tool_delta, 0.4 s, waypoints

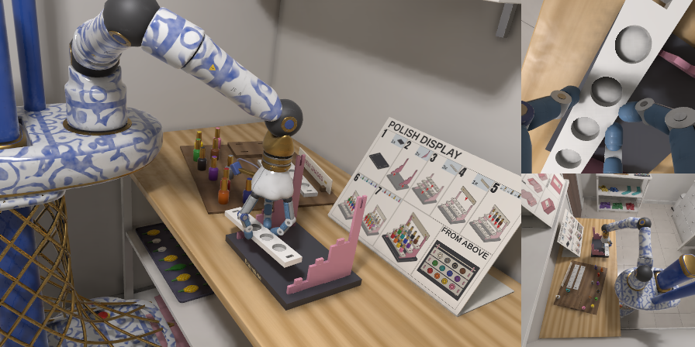R 62 544 881, -4 100 -2, 86 5 51, 34, tips 0 -38 147, 12 13 142, -12 14 142. Base. Camera 626, 4 42 90, 100 -10 0

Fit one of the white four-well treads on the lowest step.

R498508512500500500485t500526491i504485498m498483497 B500500500
